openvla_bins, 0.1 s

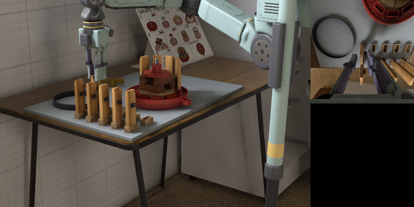R -193 -96 1674, 1 95 30, 80 17 -57, 28. Camera 554, -1 -95 -30

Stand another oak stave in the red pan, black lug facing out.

128 131 129 128 128 128 59
